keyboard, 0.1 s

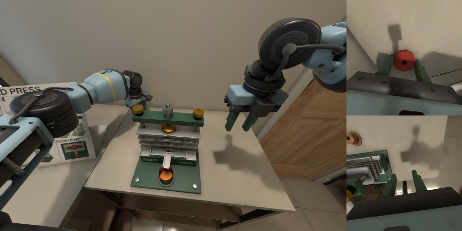R 188 250 230, 0 100 0, 100 0 1, 41. L -188 437 499, 0 100 0, -64 0 -77, 53. Base. Head 5 42. Camera 450, 0 67 74, 100 0 0

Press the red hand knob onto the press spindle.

L> r1 x13
